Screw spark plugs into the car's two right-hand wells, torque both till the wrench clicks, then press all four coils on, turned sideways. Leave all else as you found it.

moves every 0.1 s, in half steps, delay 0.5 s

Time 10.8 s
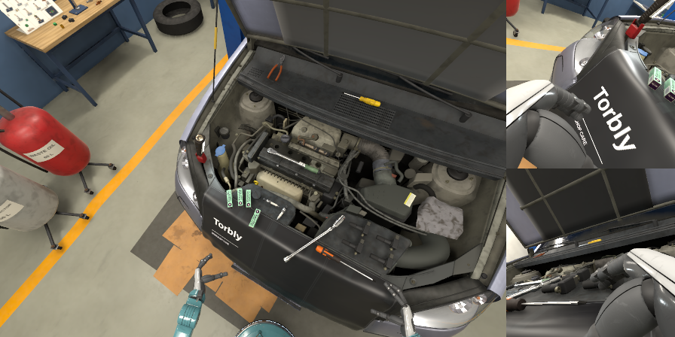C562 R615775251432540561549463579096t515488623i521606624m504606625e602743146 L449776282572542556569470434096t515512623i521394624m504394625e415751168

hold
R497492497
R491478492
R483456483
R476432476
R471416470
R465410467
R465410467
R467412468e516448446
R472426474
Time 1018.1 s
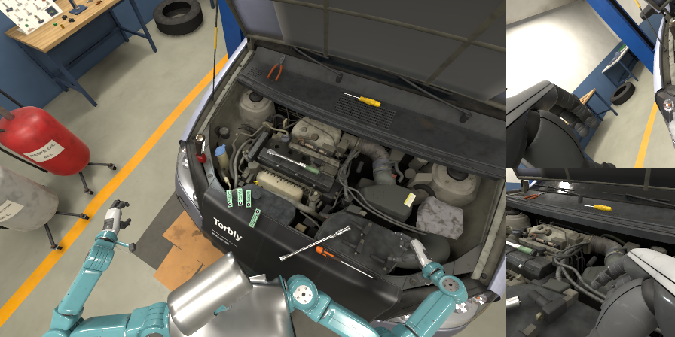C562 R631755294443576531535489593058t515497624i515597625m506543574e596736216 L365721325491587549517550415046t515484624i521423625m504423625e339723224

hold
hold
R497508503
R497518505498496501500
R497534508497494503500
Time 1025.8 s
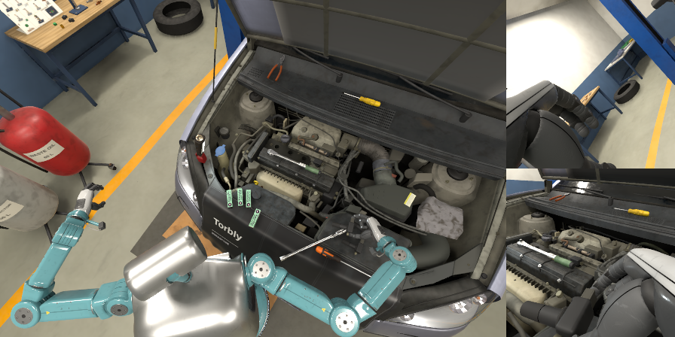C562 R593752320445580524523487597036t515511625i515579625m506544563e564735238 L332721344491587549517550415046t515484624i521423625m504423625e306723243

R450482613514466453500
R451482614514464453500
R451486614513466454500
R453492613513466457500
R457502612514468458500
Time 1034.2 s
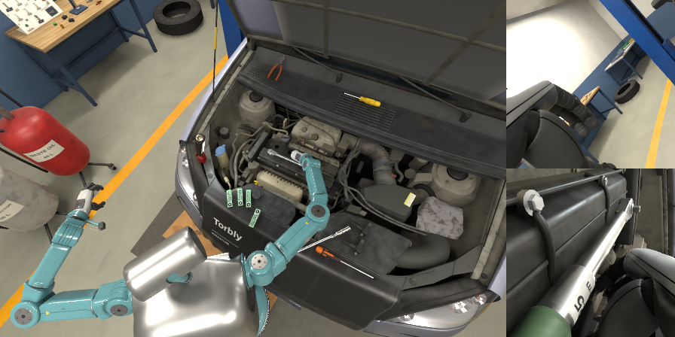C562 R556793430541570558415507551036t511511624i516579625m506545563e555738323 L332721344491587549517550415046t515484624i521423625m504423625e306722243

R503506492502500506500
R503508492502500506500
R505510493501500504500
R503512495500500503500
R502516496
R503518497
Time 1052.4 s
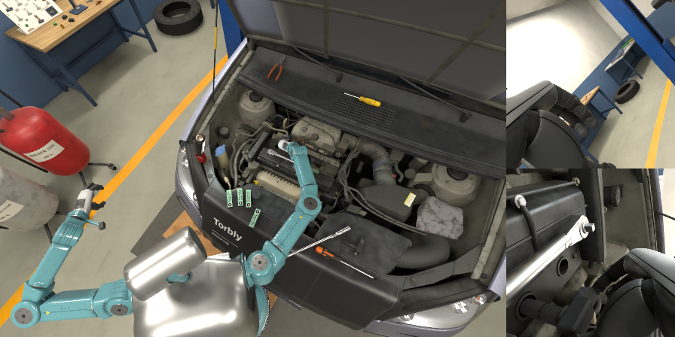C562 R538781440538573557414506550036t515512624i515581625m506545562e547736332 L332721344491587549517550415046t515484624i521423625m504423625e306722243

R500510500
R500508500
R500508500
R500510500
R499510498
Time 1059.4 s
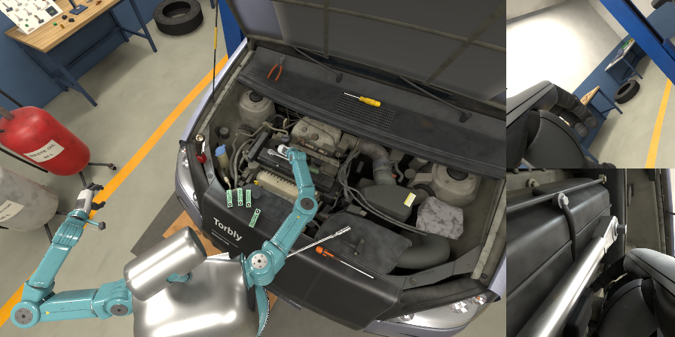C562 R538792440537574557414504550049t515503624i515591625m506544570e545741333 L332721344491587549517550415046t515484624i521423625m504423625e306722243

R499486498
R500468494i500503500
R501444492498504504500
R502420485496506511500
R506400471494510521500
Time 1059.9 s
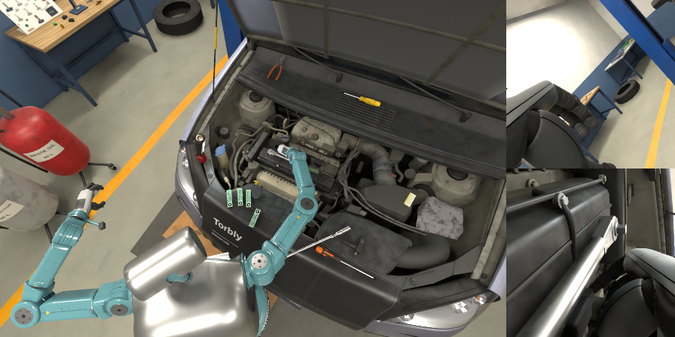C562 R538792440537574557414504550047t515504624i515590625m506544574e545741333 L332721344491587549517550415046t515484624i521423625m504423625e306722243

R517396453492516528500
R532412430489520533500
R547436411488524537500
R559456395487526540500
R566468384487526543500
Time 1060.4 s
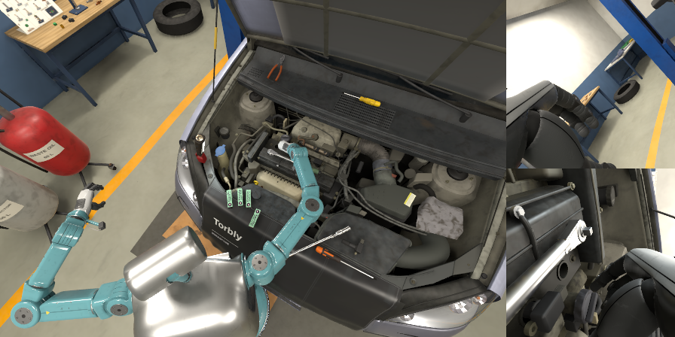C562 R538779437534576555415500553052t515501624i515593625m506544574e549736330 L332721344491587549517550415046t515484624i521423625m504423625e306722243

R568472380487526546500
R568474380486526544500
R570474380486526544500e530482386
R570476380486526544500e517488386
R570476380487526546500e509494391
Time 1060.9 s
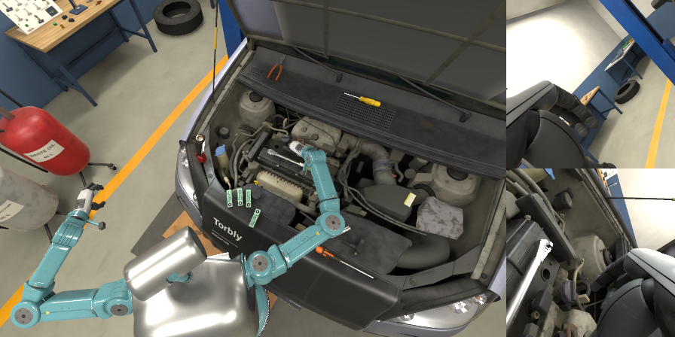C562 R549760415518589541431481570052t515501624i515593625m506544574e564728312 L332721344491587549516550415046t515484624i521423625m504423625e306722243

R570478380486526544500
R570480380486526544500
R571490377486526544500
R571502377486526544500
R571514377487526543500
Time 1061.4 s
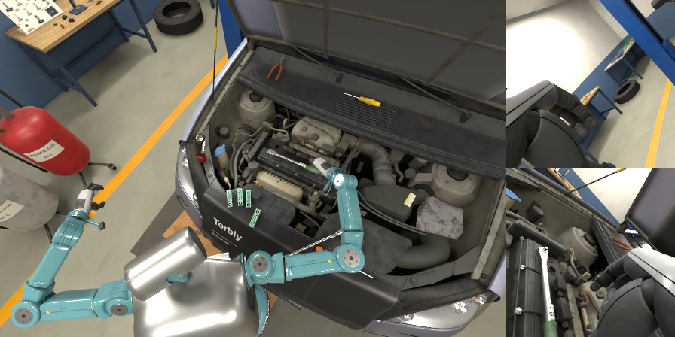C562 R566754383489595530460468586052t515501624i515593625m506544574e574723281 L332721344491587549516550415046t515484624i521423625m504423625e306723243

R572522379489526542500e482522436
R569528378487524540500e483538451
R569530378486524542500e485544465
R569530378486524542500e485542476
R569530378487524540500e492532491
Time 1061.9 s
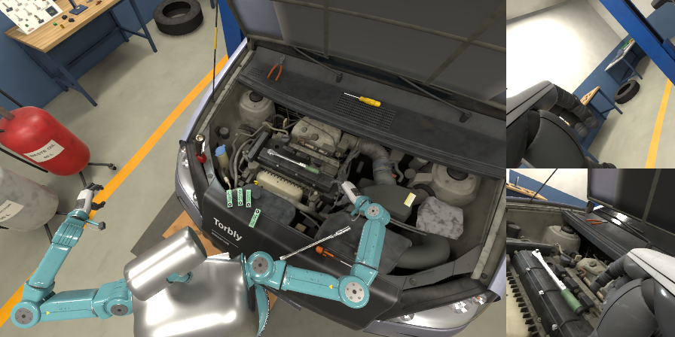C562 R583751351459588525495470595052t515501624i515593625m506544574e572723256 L332721344491587549516550415046t515484624i521423625m504423625e306723243

R563532384488524537500e498522501
R553532400488520532500e509508516
R540530425490514525500e511504528
R524524458493508514500e511500525
R511516482497504505500
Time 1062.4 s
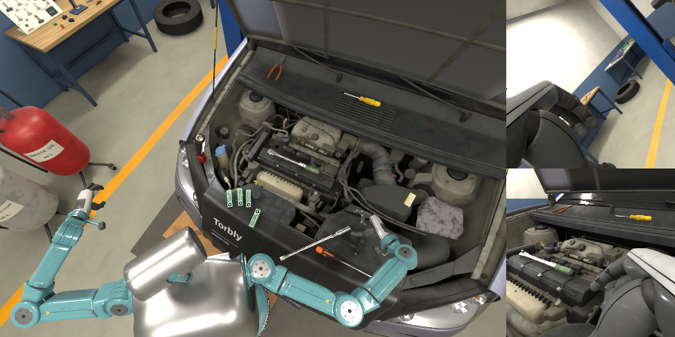C562 R600757319435570529526485595052t515501624i515593625m506544574e568732244 L332722344491587549517550415046t515484624i521423625m504423625e306722243

R503508495
hold
R501500502
hold
hold
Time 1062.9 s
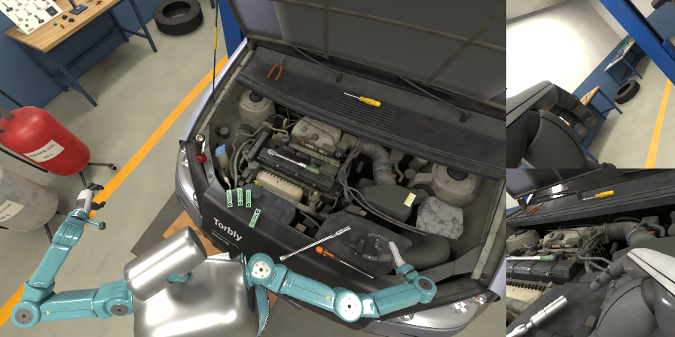C562 R610764299425556535542499591052t515501624i515593625m506544574e569736247 L332721344491587549516550415046t515484624i521423625m504423625e306723243

R497510503
R494522505
R491534505500502500500
R488542505
R491540505498502501500
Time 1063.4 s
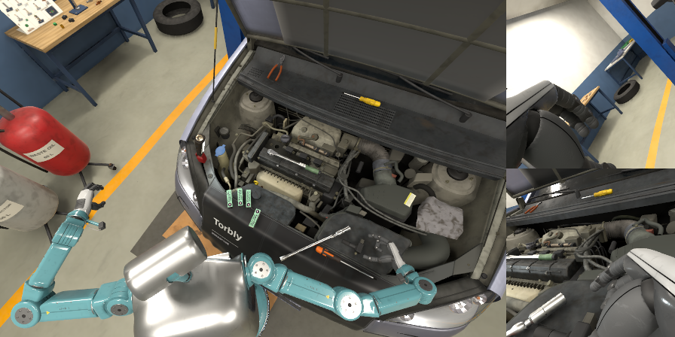C562 R610764299425556535542500591052t515501624i515593625m506544574e569736248 L332721344491587549517550415046t515484624i521423625m504423625e306723243

R495534504
R496526501
R497516500
R500508500
hold
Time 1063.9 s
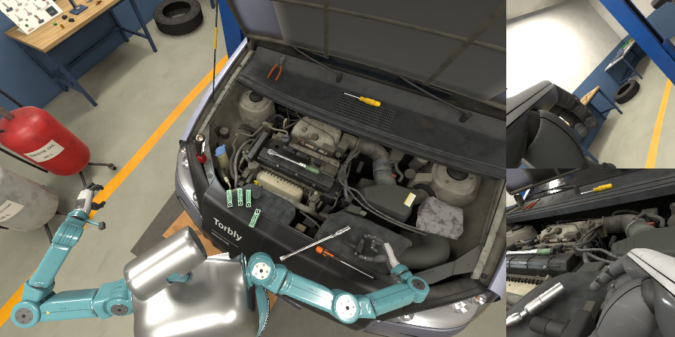C562 R608772300425556535542500591052t515501624i515593625m506544574e568740246 L332721344491587549517550415046t515484624i521423625m504423625e306723243

hold
hold
Rt500505500i500495500
hold
Rt500505500i500495500
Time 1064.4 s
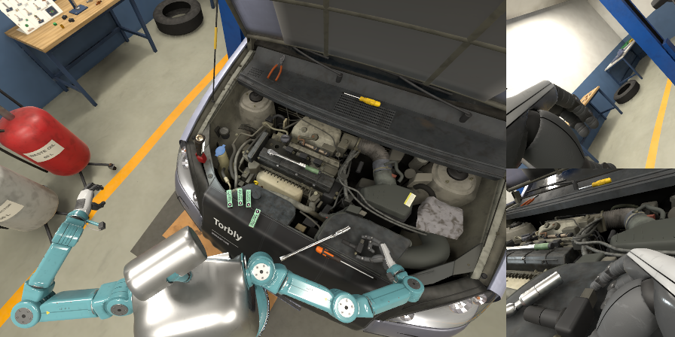C562 R608777300425556535543501590052t515501624i515593625m506544574e567743246 L332721344491587549516550415046t515484624i521423625m504423625e306723243

Rt500505500i500495500
Rt500505500i500495500
Rt500505500i500495500
Rt500499500i500495500
Rt500501500i500499500
Rt501513499i501488499m500500498
Rt501527497i502476497m500500497
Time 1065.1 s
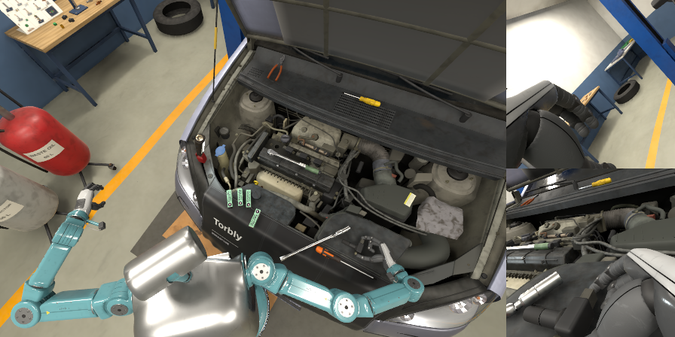C562 R608777300425556535543501590044t515506624i515587625m506544574e567743246 L332721344491587549517550415046t515484624i521423625m504423625e305723243

Rt502534494i503468493m500500497
Rm500500497
Rt503535492i504467492m500500497
Rm500500497
Rm500500497
hold
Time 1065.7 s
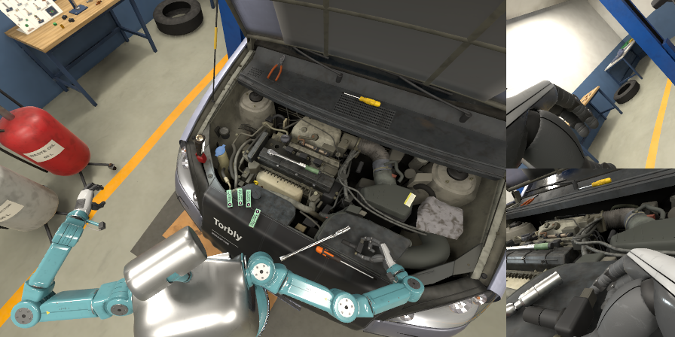C562 R608777300425556535543501590037t515510624i515581625m506544573e567743246 L332721344491587549517550415046t515484624i521423625m504423625e306723243

Rm500500497
R500494500
R500488500m500500497
R500472500
R497450500
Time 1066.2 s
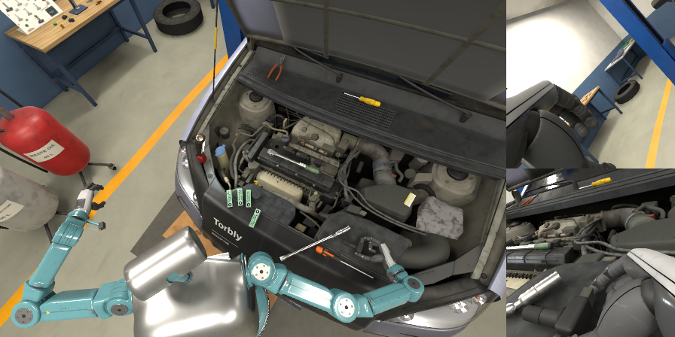C562 R608777300425556535543501590035t515512624i517581625m506544568e567743246 L332721344491587549517550415046t515484624i521423625m504423625e306723243

R496430501t505534492m500501499
R493418504
R491424505
R493442504
R494466502
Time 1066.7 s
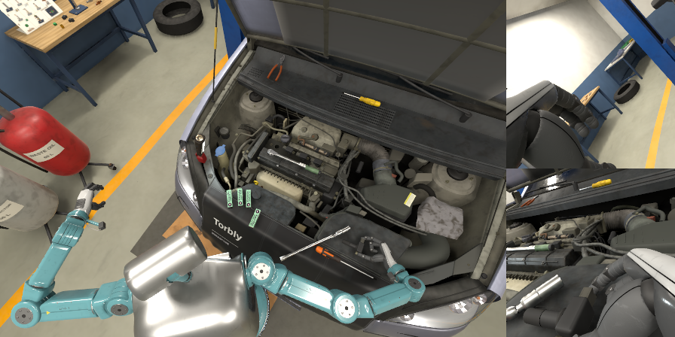C562 R608774300425556535543501590035t514512624i517581625m506544564e567742245 L332721344491587549516550415046t515484624i521423625m504423625e306723243

R498486501
R500496500t505534492
hold
hold
B503503504
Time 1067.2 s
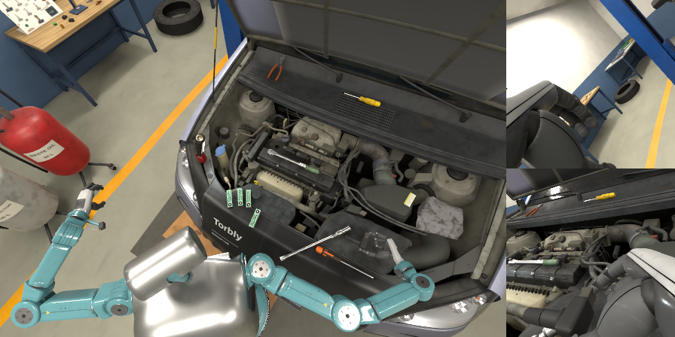C562 R606756301425556535543501590036t515512624i517581626m506545563e566734241 L332721344491587549517550415046t515484624i521423625m504423625e305723243

B511512516
B521524530
Rt505535492i501467492 B529533540
B530534542
B526529536
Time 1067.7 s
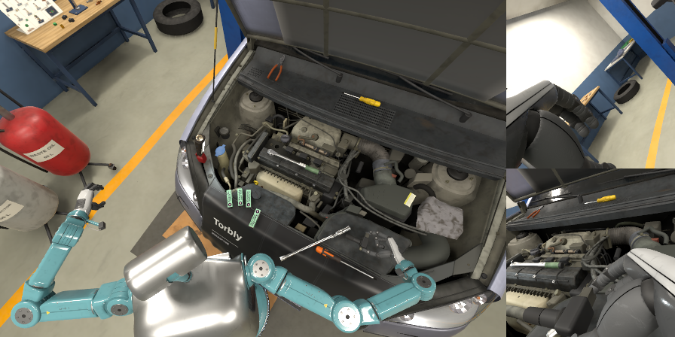C562 R606754301425556535543501590036t515512624i517581626m506545563e566733240 L332721344491587549516550415046t515484624i521423625m504423625e306723243

B516518523
hold
hold
hold
hold
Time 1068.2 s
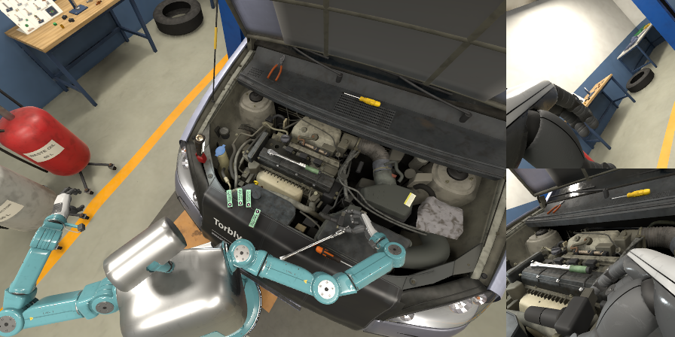C562 R582754328421556526532501595036t517511625i514580625m506545563e550734262 L306722340485587548526550417046t515484624i521423625m504423625e291723236

Rt501535492
hold
hold
hold
R492496518502496493500
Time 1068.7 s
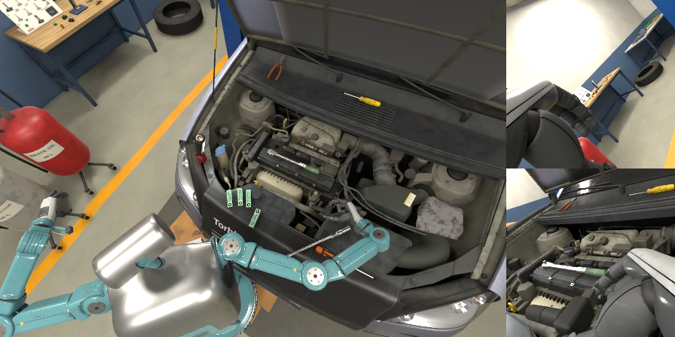C562 R575755335420556523529501596036t518511625i513580625m506545563e544733269 L298721337483586547529550419046t515484624i521423625m504423625e286723233

R482492540507490483500t500535492
R466486570512480471500
R453480595515474460500
R443478611517470453500
R440478616517468450500
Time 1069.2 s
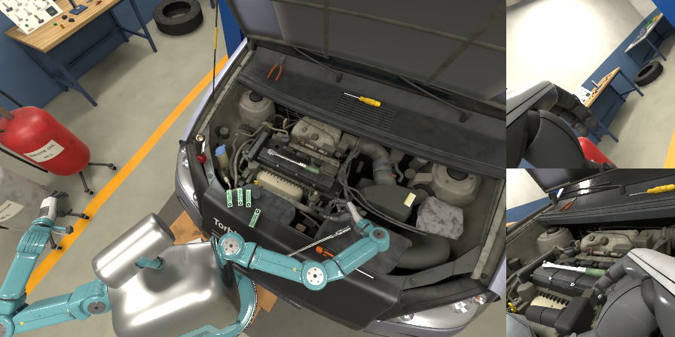C562 R574754336420556523529501596036t517511625i513580625m506545563e544733269 L297721337483587547529550419046t515484624i521423625m504423625e286723233

R438478618519466449500
R438478618519466449500
R438478618519468449500
R440478616517468450500
R438480615519468452500
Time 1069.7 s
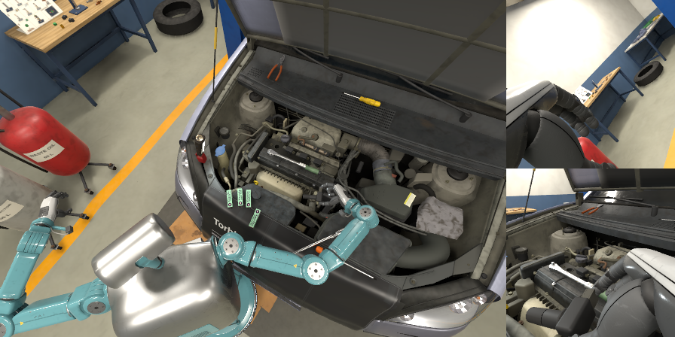C562 R565752355436575517508485599036t515511624i513580625m506545563e546733275 L297721337483587547529550419046t515484624i521423625m504423625e286723233

R438482615520468450500
R438490615520468450500
R438500615519470452500
R438516615516472454500
R440528616516472457500
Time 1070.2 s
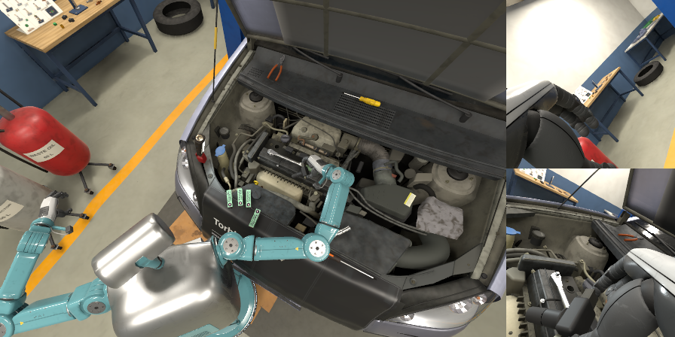C562 R550747386471594516468475591036t515511624i513580625m506545563e548728295 L297721337483587547529550419046t515484624i521423625m504423625e286723233

R440536616517472459500
R441540615517474459500t501534492i505467492
R448544604515478463500
R456550586512482468500
R472558559507488478500
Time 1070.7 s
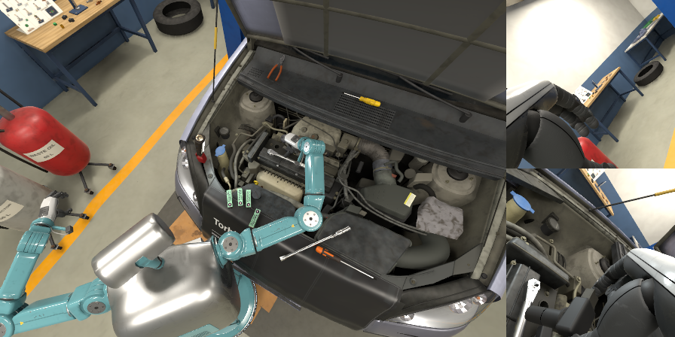C562 R535746417507595529434483573036t515511624i514580625m506545563e543724320 L297721337483587547529550419046t515484624i521423625m504423625e286723233

R486564533505494488500e478512527
R498568515
R500562506
R501554502500500500500
R501542502
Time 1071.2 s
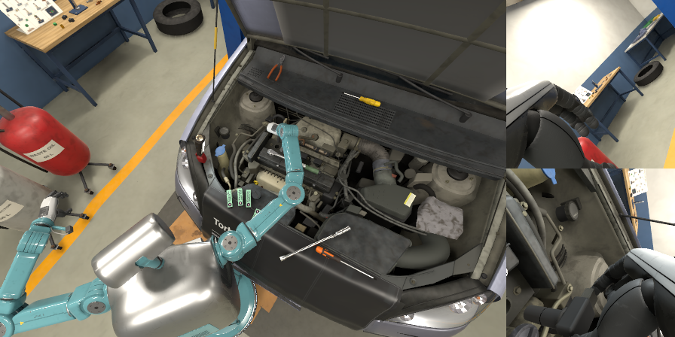C562 R521757446530584545416501555036t515511624i515580625m506545563e529726344 L297721337483587547529550419046t515484624i521423625m504423625e286723233

R500528500
R500516500
R502508499
hold
hold
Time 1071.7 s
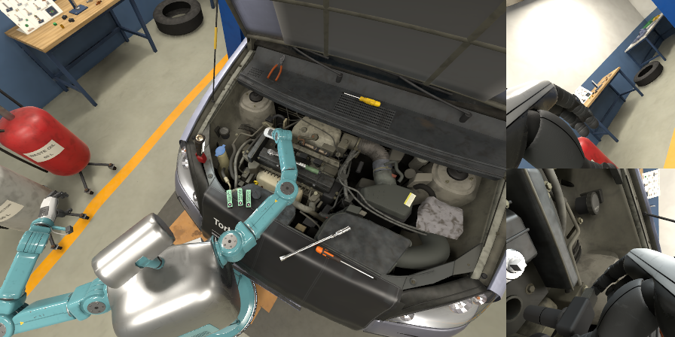C562 R519773451533581548415504552036t514511624i515580625m506545563e525730347 L297721337483587547529550419046t515484624i521423625m504423625e286723233

R499498498
hold
hold
hold
R500500500496500501500
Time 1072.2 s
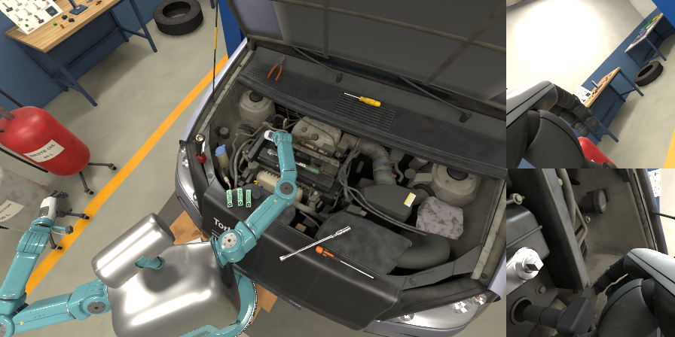C562 R519778451533581548415504552036t514511624i515580625m506545563e525732347 L297721337483587547529550419046t515484624i521423625m504423625e286723233

R500504500493500501500
R498506501
R500506500
R500508500
R500510500
R500510500
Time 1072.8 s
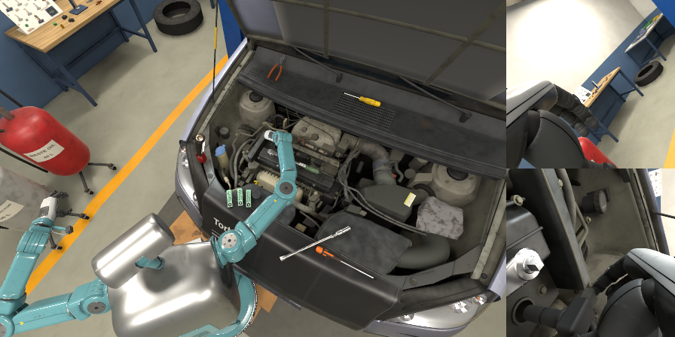C562 R519778451533582546415505552036t514511624i515580625m506545563e524732348 L297721337483587547529550419046t515484624i521423625m504423625e286723233

R500510500
R500510500
R500510500
R500510500
R499510498
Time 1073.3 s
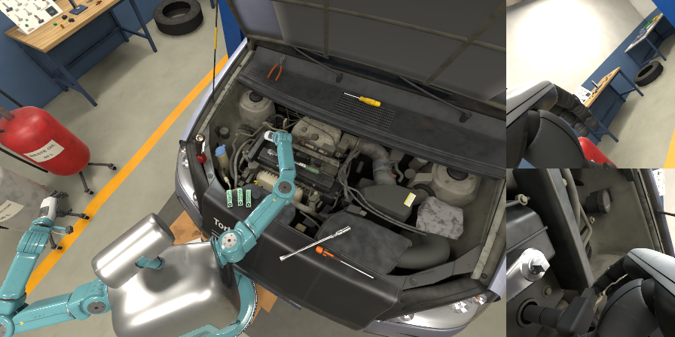C562 R519781451533583545415505552036t514511624i515580625m506545563e523733349 L297721337483587547529550419046t515484624i521423625m504423625e286723233

R497510500
R500508500
R500508500
R500510500
R498510501
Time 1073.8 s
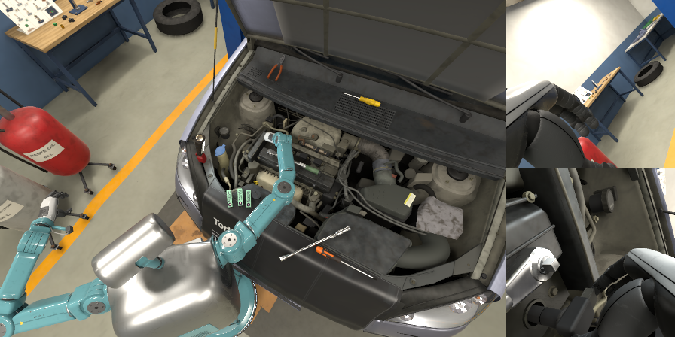C562 R519784451533583545415505552036t514511624i515580625m506545563e523734349 L297721337483587547529550419046t515484624i521423625m504423625e286723233

R500510500
R500508500
R500506500
hold
hold
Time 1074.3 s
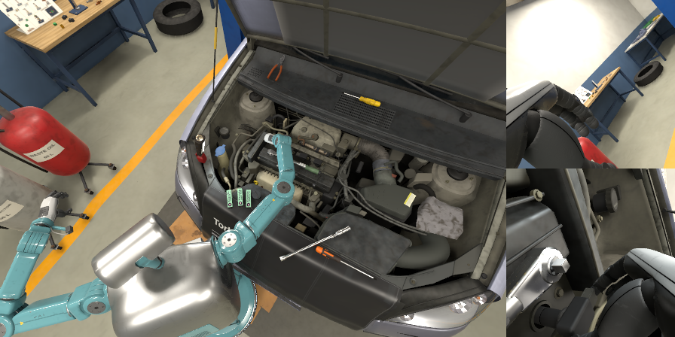C562 R519787451533583545415505552036t514511624i515580625m506545563e522735349 L297721337483587547529550419046t515484624i521423625m504423625e286723233

hold
hold
hold
R502502499
hold
hold
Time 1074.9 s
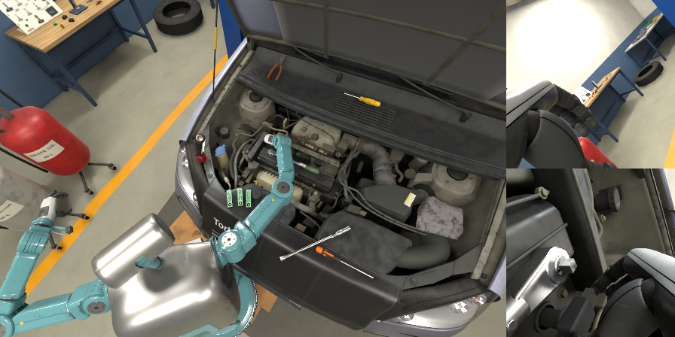C562 R519788452533583545415505552036t514511624i515580625m506545563e522736349 L297721337483587547529550419046t515484624i521423625m504423625e286723233

hold
R500502500
R500504500
R500508500
R500510500
R502512499501500502500
R502514499
R502516499
R502518499498500501500t506534492
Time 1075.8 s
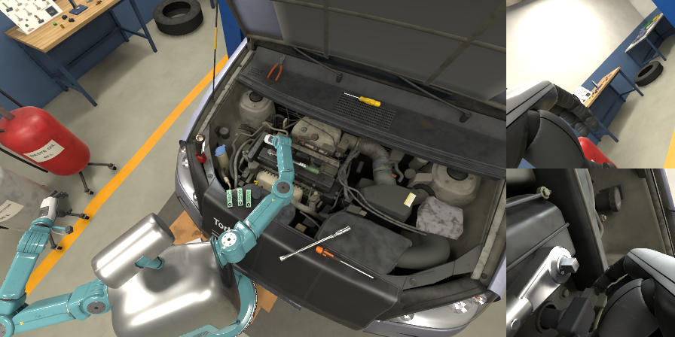C562 R519789451533583545415505552036t513511624i515580625m506545563e522736349 L297721337483587547529550419046t515484624i521423625m504423625e286723233

R503520497500500503500
R503522497
R502524496
R500526497498500501500t508534493
R503528497500500503500
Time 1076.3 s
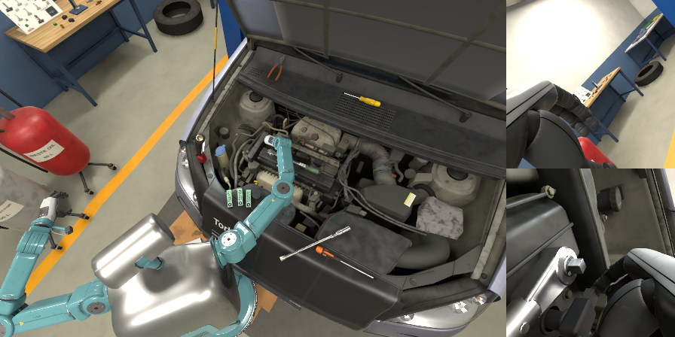C562 R519790451532583546415504552036t511512624i514580625m506545563e522737349 L297721337483587547529550419046t515484624i521423625m504423625e286723233

R503528497t510535492
R503526497
R502524496498498501500
R500526497497498503500t507534493
R502526499
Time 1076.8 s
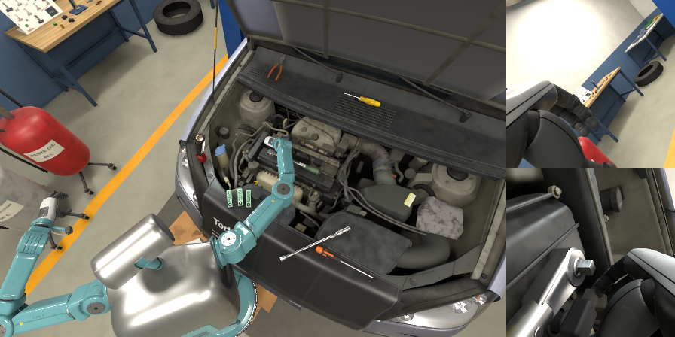C562 R519792451531583547415502552036t510511624i514580625m506545563e522738349 L297721336483587547529550419046t515484624i521423625m504423625e286723233

hold
hold
hold
hold
R502518499
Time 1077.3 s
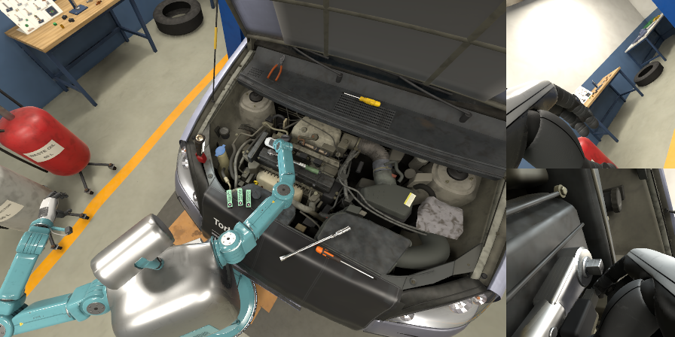C562 R519794451530582548415500552036t509512624i514580625m506545563e522739348 L297721336483586547529550419046t515484624i521423625m504423625e286723233

R503510500496500498500
R503502503496500495500
R500496503496500495500
R500492503496500495500
R500488503497500497500t503535493
hold
R498490501
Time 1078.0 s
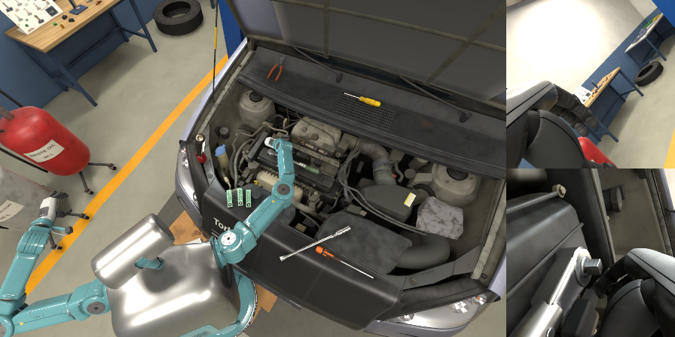C562 R519794451530583547415501552036t509512624i514580625m506545563e522739348 L297721337483587547529550419046t515484624i521423625m504423625e286723233

Rt499535492
hold
hold
hold
R499498498t498534492
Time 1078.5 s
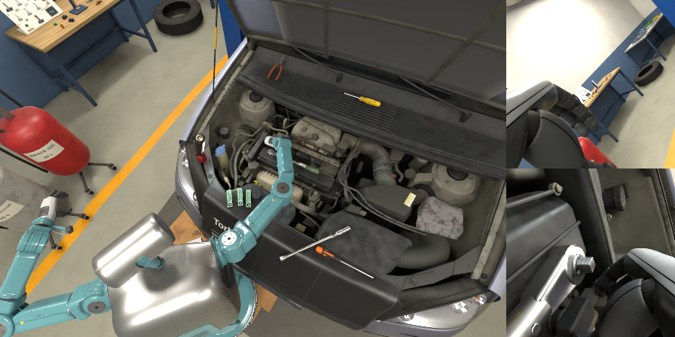C562 R519793451532583545415505552036t514511624i515580625m506545563e521738350 L297721337483587547529550418046t515484624i521423625m504423625e286723233

hold
hold
hold
Rt498531493i503470493
Rt499514499i502486499
Rt501500500i500500501
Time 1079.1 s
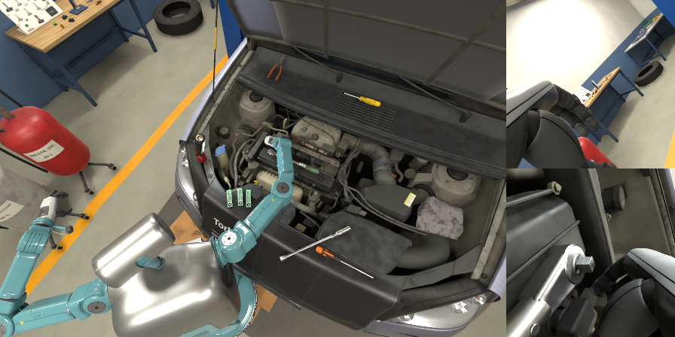C562 R519793452532583546415504552036t512511624i515580625m506545563e521738350 L297721337483587547529550419046t515484624i521423625m504423625e286723233

Rt500499500i499501500
Rt500499500i499501500
Rt500499500i500501500
Rt500497500i500503500
Rt501493499i500508499m500499505
Rt502495499m500498507
